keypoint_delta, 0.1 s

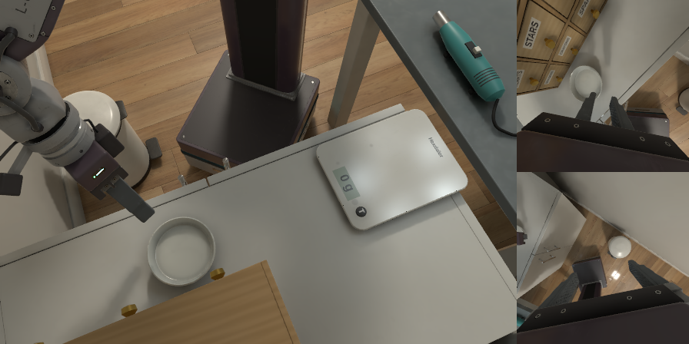R -487 282 472, 0 100 0, -92 0 39, 110. L -205 553 172, 28 93 -24, -68 37 63, 32. Camera 646, -3 93 37, 100 4 0

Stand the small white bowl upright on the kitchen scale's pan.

R500500500 L502507498500500497499500497
